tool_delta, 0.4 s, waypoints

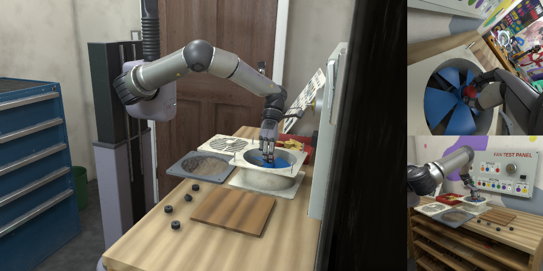R 208 387 913, 0 100 0, -41 0 -91, 22, tips 13 22 104, 20 57 105, 5 56 105, -9 36 47. Base. Camera 463, 0 33 94, 100 0 0

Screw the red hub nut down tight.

R500500499500500397510t499496500i500504500m500505500r500499501 B500500500
